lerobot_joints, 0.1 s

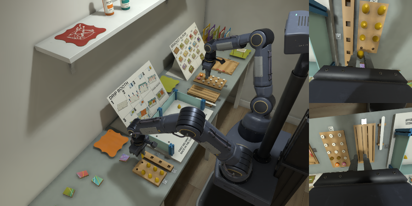R joints 2 19 -17 93 -15 63 -12, 447 -370 132, 0 0 -100, 0 100 0, 16. L joints 7 32 -8 89 -18 56 -3, 499 334 64, 0 0 -100, 0 100 0, 20. Torso joints 470. Base. Camera 12 834 1097, 43 -58 -69, -83 -55 -6
{"right_j1.pos": 2.4, "right_j2.pos": 19.5, "right_j3.pos": -16.7, "right_j4.pos": 92.9, "right_j5.pos": -15.0, "right_j6.pos": 62.9, "right_j7.pos": -11.7, "right_grip.pos": 14, "left_j1.pos": 6.9, "left_j2.pos": 32.1, "left_j3.pos": -7.8, "left_j4.pos": 88.7, "left_j5.pos": -18.4, "left_j6.pos": 56.0, "left_j7.pos": -3.2, "left_grip.pos": 19, "t1.pos": 469.7, "forward.pos": 0.0, "left.pos": 0.0, "turn_left.pos": 0.0}

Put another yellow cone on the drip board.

{"right_j1.pos": 2.4, "right_j2.pos": 19.5, "right_j3.pos": -16.7, "right_j4.pos": 92.9, "right_j5.pos": -14.9, "right_j6.pos": 62.9, "right_j7.pos": -11.7, "right_grip.pos": 14, "left_j1.pos": 2.0, "left_j2.pos": 29.1, "left_j3.pos": -7.1, "left_j4.pos": 87.3, "left_j5.pos": -18.3, "left_j6.pos": 62.2, "left_j7.pos": 0.4, "left_grip.pos": 0, "t1.pos": 469.6, "forward.pos": 0.1, "left.pos": -0.1, "turn_left.pos": 0.0}
